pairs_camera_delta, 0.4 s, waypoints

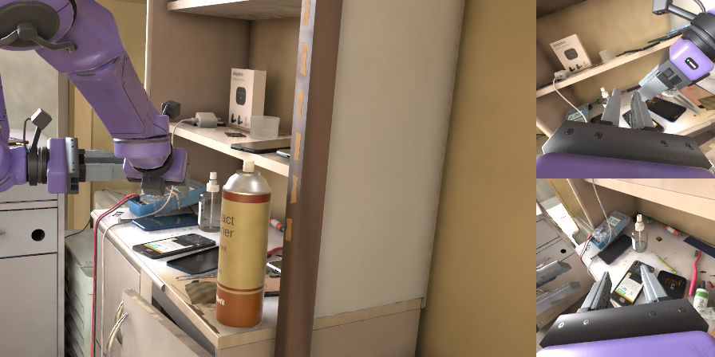R -178 14 1022, 1 36 93, 100 8 -5, 52. L -259 -23 1021, 94 0 35, 26 67 -70, 21. Camera 350, 7 -98 -19

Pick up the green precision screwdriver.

R: position x=-4 y=+57 z=+11 rotation rx=+0.0 ry=+0.0 rz=-0.1 | L: position x=-4 y=+57 z=+11
